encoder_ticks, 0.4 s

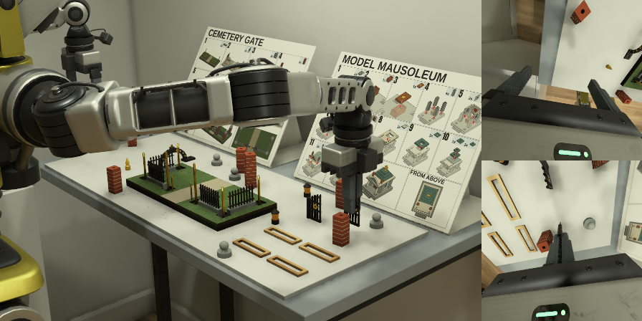R joints 108 54 -121 78 -77 77 109, 505 -381 70, 1 0 -100, 100 0 1, 3. L joints 115 78 -105 109 98 -97 31, 380 380 151, 0 0 -100, 0 -100 0, 110. Torso joints 398. Base. Camera -445 -1271 618, 58 74 -33, 78 -63 -3
3274,2668,677,2936,1175,2919,3289,3,3353,2939,856,3293,3160,943,2402,110,398,0,0,2048

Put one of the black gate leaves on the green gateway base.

3346,2671,714,2998,1187,3010,3218,0,3353,2939,856,3293,3160,943,2402,110,398,0,0,2048
